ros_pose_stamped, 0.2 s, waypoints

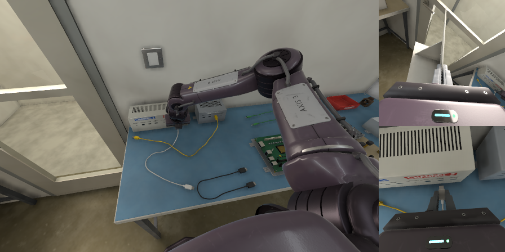R 633 -198 60, 48 -13 -87, -25 -97 0, 15. L 438 571 378, 77 -3 -63, 25 -91 34, 3. Base. Head -25 46. Camera 128 -31 598, 63 -29 -72, -42 -91 0
right_pose: {position: {x: 0.6331, y: -0.1983, z: 0.0600}, orientation: {x: 0.959, y: -0.122, z: 0.254, w: 0.033}}
right_gripper: {position: 0.0147}
left_pose: {position: {x: 0.4380, y: 0.5705, z: 0.3782}, orientation: {x: 0.883, y: 0.189, z: 0.416, w: 0.104}}
left_gripper: {position: 0.0027}
base: {forward: 0.0000, left: 0.0000, turn_left: 0.000}
head: {pan: -0.435, tilt: 0.802}

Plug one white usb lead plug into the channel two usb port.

right_pose: {position: {x: 0.6438, y: -0.2018, z: 0.0616}, orientation: {x: 0.966, y: -0.120, z: 0.229, w: 0.025}}
right_gripper: {position: 0.0000}
left_pose: {position: {x: 0.4374, y: 0.5703, z: 0.3792}, orientation: {x: 0.883, y: 0.189, z: 0.417, w: 0.105}}
left_gripper: {position: 0.0002}
